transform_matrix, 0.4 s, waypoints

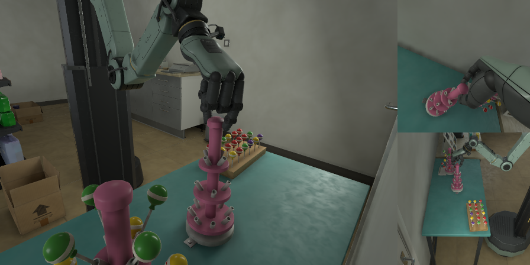R 647 74 281, 0 0 -100, 100 -2 0, 16, tips 13 30 148, 23 78 150, 8 53 76, -14 51 68. Base. Camera 993 -219 418, -77 54 -35, 57 82 3
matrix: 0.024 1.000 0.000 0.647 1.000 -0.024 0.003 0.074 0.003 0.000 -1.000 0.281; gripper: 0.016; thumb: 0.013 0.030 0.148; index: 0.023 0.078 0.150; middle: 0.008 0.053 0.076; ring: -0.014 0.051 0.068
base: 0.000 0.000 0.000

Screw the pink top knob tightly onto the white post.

matrix: 0.037 0.999 -0.003 0.646 0.999 -0.037 -0.003 0.071 -0.003 -0.003 -1.000 0.281; gripper: 0.002; thumb: 0.029 0.055 0.141; index: 0.024 0.055 0.142; ring: -0.014 0.052 0.067
base: 0.000 0.000 -0.001
